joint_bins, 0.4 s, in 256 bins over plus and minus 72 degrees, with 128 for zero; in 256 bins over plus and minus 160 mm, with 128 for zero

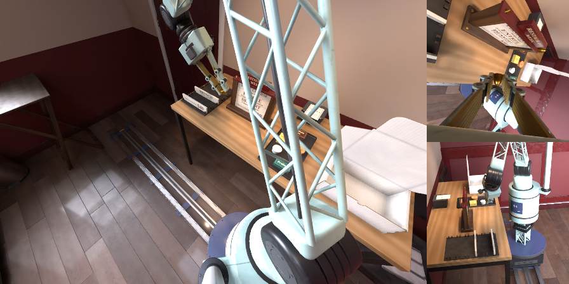R joints -19 37 91 -20 91 60, 658 89 1077, -45 -52 -73, -39 -62 68, 25. Torso joints 55. Base. Camera 53 201 1475, 59 -7 -81, -12 -99 0

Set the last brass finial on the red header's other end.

130 134 115 118 142 80 0 128 128 128 128
